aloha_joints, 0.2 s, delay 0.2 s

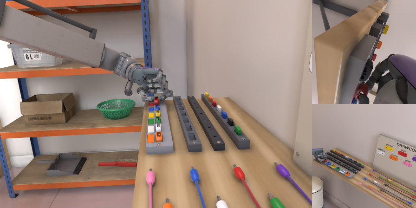R joints -55 68 255 -73 -86 36, 586 412 29, 21 -90 -38, 97 22 0, 0, tips 17 37 103, 18 61 104, 7 34 78, -8 29 72, -17 31 64. Torso joints 697. Base. Camera 740 -242 212, -22 94 -28, 98 21 -5
[-0.967, 1.185, 0.255, -1.266, -1.507, 0.631, 0.00, 0.017, 0.037, 0.103, 0.018, 0.061, 0.104, 0.007, 0.034, 0.078, -0.008, 0.029, 0.072, -0.017, 0.031, 0.064, 0.697, 0.000, 0.000, 0.000]

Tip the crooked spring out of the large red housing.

[-0.967, 1.211, 0.247, -1.265, -1.515, 0.606, 0.00, 0.017, 0.038, 0.103, 0.018, 0.060, 0.103, 0.007, 0.034, 0.079, -0.008, 0.029, 0.070, -0.017, 0.031, 0.065, 0.697, 0.000, 0.000, 0.000]
